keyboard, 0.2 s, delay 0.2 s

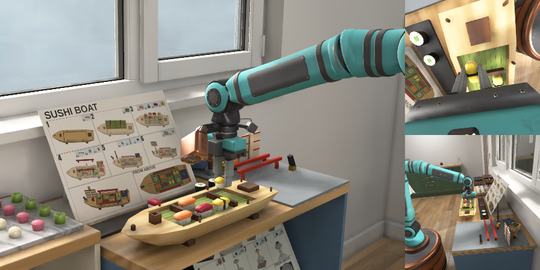R 64 514 1497, 0 100 0, 72 0 -70, 24. Camera 596, 1 25 97, 100 -2 0

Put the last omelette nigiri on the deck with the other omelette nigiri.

> d1 f7 x1
